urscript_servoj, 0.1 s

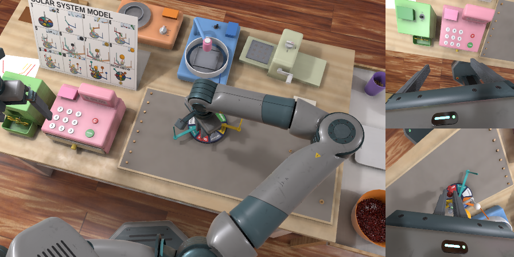R joints 104 55 -104 126 -85 83 -51, 485 -270 151, 0 0 -100, 85 52 0, 18. L joints 107 50 -83 119 -70 102 -109, 493 247 304, 0 0 -100, 0 -100 0, 128. Torso joints 634. Base. Camera 83 -232 1177, 37 -1 -93, -4 -100 -1
servoj([1.8228, 0.9637, -1.8215, 2.2053, -1.4865, 1.4493, -0.8988]) # right
rq_move(220) # right
servoj([1.8714, 0.8721, -1.4427, 2.0692, -1.2255, 1.7870, -1.8949]) # left
rq_move(0) # left
set_torso([0.634])
set_base([0.000, 0.000, 0.0000])

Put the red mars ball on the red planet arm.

servoj([1.8227, 0.9636, -1.8214, 2.2041, -1.4852, 1.4498, -0.9001]) # right
rq_move(196) # right
set_base([0.000, 0.000, -0.0002])
